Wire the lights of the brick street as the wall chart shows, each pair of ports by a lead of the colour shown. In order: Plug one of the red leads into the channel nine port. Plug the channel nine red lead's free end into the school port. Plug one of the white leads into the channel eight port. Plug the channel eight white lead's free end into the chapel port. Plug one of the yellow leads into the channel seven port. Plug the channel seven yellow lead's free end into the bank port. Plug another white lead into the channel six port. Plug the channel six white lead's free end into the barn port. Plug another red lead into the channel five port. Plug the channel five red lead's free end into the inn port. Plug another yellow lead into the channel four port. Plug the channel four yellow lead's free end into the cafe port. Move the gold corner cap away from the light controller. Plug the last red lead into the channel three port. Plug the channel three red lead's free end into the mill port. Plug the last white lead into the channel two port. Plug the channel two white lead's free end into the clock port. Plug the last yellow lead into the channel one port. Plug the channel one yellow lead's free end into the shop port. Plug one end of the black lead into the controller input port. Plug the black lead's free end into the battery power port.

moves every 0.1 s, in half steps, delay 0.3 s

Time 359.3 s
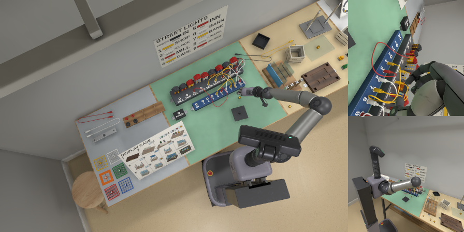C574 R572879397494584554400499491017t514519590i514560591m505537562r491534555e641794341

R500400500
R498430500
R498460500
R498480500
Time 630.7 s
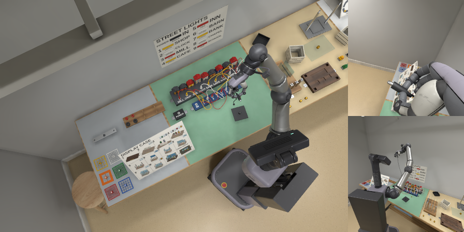C574 R539761342513581442402500478002t514528590i516546591m505538552r492537546e594787353

B502521489
B501509496
hold
hold
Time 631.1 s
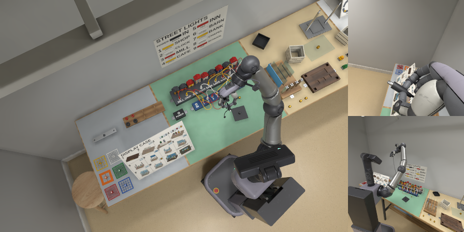C574 R529761332509581442401500485002t514528590i516546591m505538552r492537546e585787340

hold
hold
hold
hold
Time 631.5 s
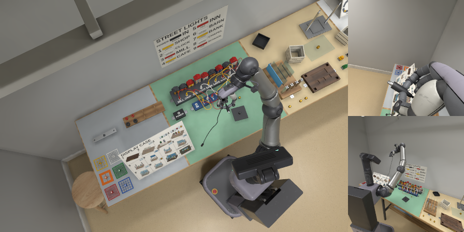C574 R529762332509580441401500485002t514528590i516546591m505538552r492537546e584787338

hold
hold
hold
hold
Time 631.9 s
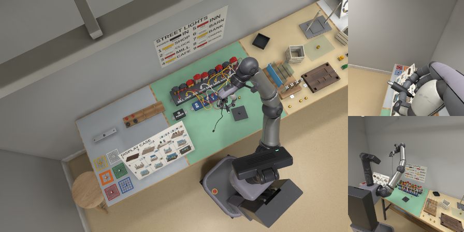C574 R529762331509581441401500485002t514528590i516546591m505538552r492537546e584787338

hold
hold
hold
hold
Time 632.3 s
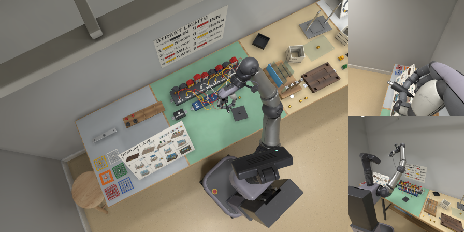C574 R529762331509581441401500485002t514528590i516546591m505538552r492537546e584787338

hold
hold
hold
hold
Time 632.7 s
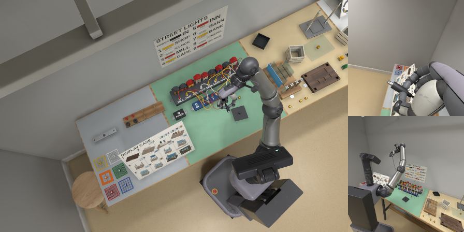C574 R529762331509581441401500485002t514528590i516546591m505538552r492537546e584787338

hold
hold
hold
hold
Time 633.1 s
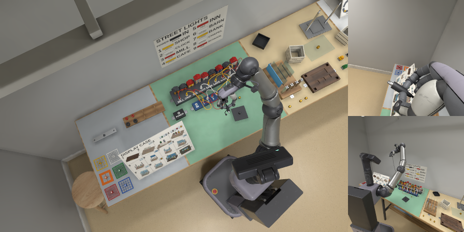C574 R529762331509581441401500485002t514528590i516546591m505538552r492537546e584787338

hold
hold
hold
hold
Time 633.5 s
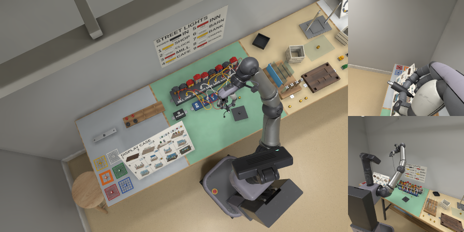C574 R529762331509581441401500485002t514528590i516546591m505538552r492537546e584787338

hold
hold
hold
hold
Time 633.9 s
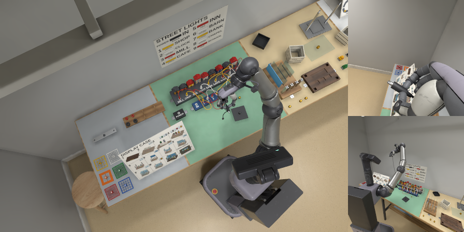C574 R529762331509581441401500485002t514528590i516546591m505538552r492537546e584787338

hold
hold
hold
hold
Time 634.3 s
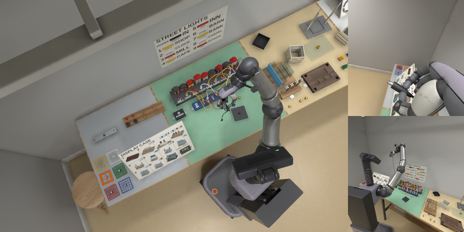C574 R529762331509581441401500485002t514528590i516546591m505538552r492537546e584787338

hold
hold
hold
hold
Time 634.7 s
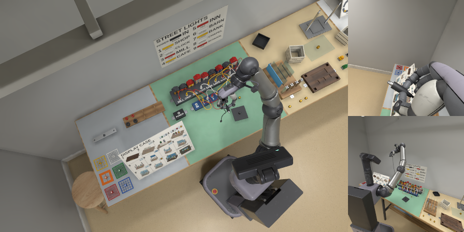C574 R529762331509581441401500485002t514528590i516546591m505538552r492537546e584787338

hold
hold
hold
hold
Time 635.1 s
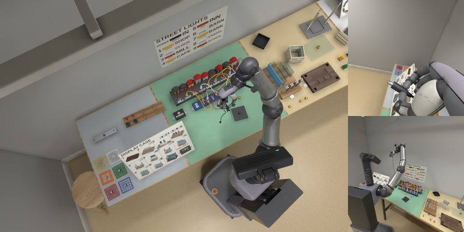C574 R529762331509581441401500485002t514528590i516546591m505538552r492537546e584787338

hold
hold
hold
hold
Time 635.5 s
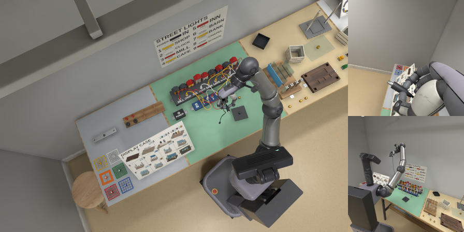C574 R529762331509581441401500485002t514528590i516546591m505538552r492537546e584787338

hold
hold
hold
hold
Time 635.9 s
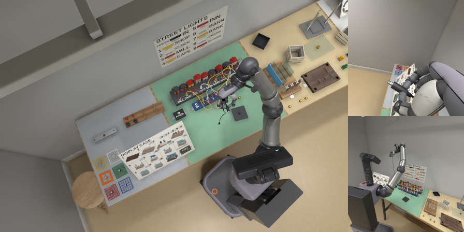C574 R529762331509581441401500485002t514528590i516546591m505538552r492537546e584787338

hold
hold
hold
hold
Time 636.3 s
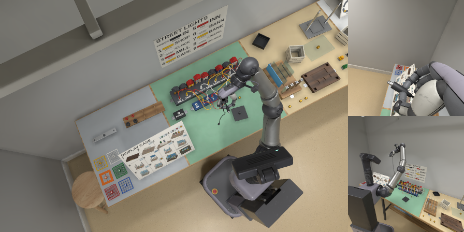C574 R529762331509581441401500485002t514528590i516546591m505538552r492537546e584787338

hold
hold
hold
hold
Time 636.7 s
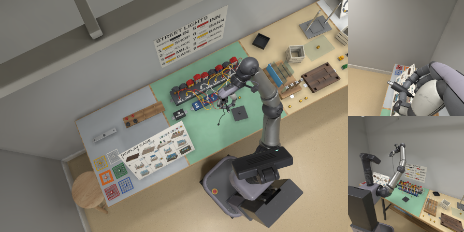C574 R529762331509581441401500485002t514528590i516546591m505538552r492537546e584787338

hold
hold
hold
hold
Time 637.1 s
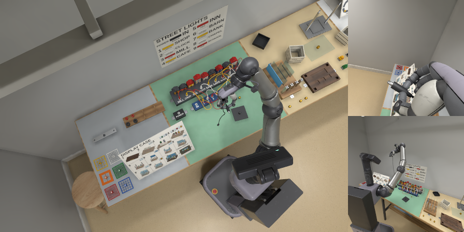C574 R529762331509581441401500485002t514528590i516546591m505538552r492537546e584787338

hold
Rt501509496m500500501r500499501
hold
hold
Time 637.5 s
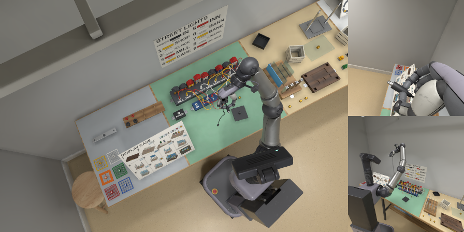C574 R529762331509581441401500485002t514528590i516546591m505538552r492537546e584787338

hold
hold
hold
hold
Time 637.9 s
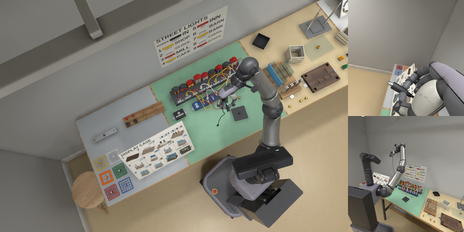C574 R529762331509581441401500485002t513528590i516546591m505538553r492536547e584787338

hold
R498506496504498500500
R500518496510496500500
R500536496520490503500
R502554498528486505500
